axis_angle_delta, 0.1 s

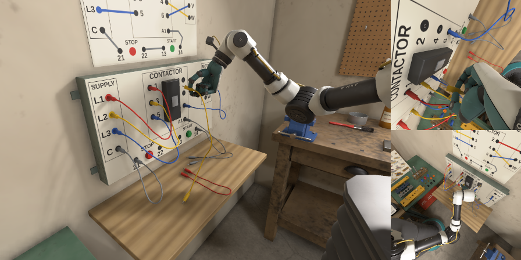R 560 -407 376, 68 66 -33, 1 -45 -89, 0, tips 18 37 105, 18 60 107, 6 45 62, -10 43 56, -22 42 51. Base. Camera 353 302 549, 23 -88 -41, -97 -24 -2

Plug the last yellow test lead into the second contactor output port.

position: -1.9 -5.1 -1.3; rotation: -0.08 0.87 -0.48 4.6; gripper: 0.0; thumb: 0.1 0.6 -0.3; index: 0.2 -0.6 -0.3; middle: 0.0 -0.1 0.1; ring: 0.0 0.0 0.0; little: 0.1 -0.1 0.1
base: 0.0 0.0 0.0
